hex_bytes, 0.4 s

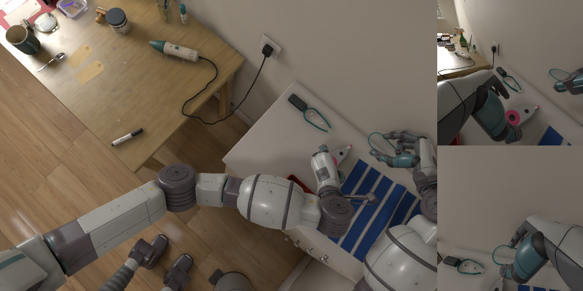R 496 786 162, -42 81 40, 69 -1 73, 28, tips 24 24 153, 24 90 155, 9 56 79. L 380 884 127, 53 81 26, 46 -1 -89, 50, tips 22 -10 153, 22 -106 155, 9 -54 93. Base. Camera 1791, 0 98 20, 100 0 0

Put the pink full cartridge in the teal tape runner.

800800800800800800E3E80080080080080080080080080086F7D28D99107E66AA946800800800800800800800800800800800800
